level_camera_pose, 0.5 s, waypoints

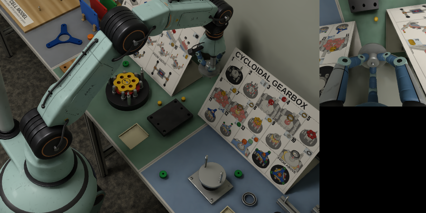R 178 1105 996, 0 100 0, -4 0 100, 23, tips 0 -19 146, 17 10 146, -17 11 147. Base. Camera 1265, 0 81 59, 100 0 0
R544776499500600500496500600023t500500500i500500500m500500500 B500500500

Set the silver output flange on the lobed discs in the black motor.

R539761494500600500496500600009t500522489i474484484m527484482
